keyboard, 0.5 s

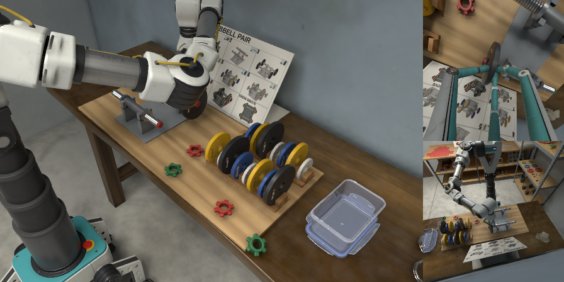R -72 652 1019, -1 100 2, -63 -2 77, 5, tips 0 -17 198, 6 2 200, 1 4 197. Base. Camera 797, 0 66 75, 100 0 0

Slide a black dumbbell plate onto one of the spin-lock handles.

> a14 f3 w14 x1 thumb 0 -39 18 index 48 26 34 middle -41 28 30
